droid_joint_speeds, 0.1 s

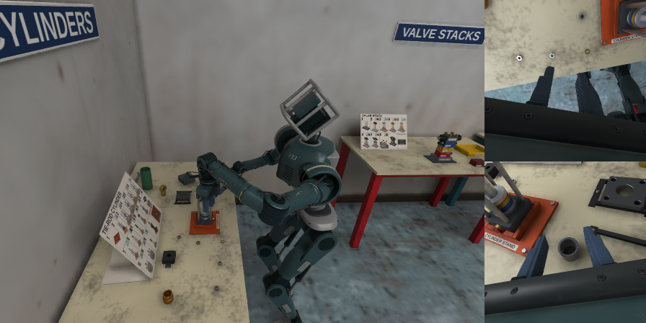R joints 4 44 -26 122 -150 42 14, 470 -166 68, 73 44 -53, 51 -86 0, 52. L joints 103 43 -88 90 101 -100 -157, 492 214 271, -1 -1 -100, -44 -90 2, 33. Torso joints 393. Base. Camera 484 1091 967, -12 -87 -48, -99 10 5

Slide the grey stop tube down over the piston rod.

[0.03, 0.02, 0.01, 0.03, 0.03, 0.04, 0.02, 0.53, -0.02, 0.53, -0.23, 0.21, -0.16, 0.21, 0.01, 0.70, -0.018, 0.000, 0.000, 0.00]
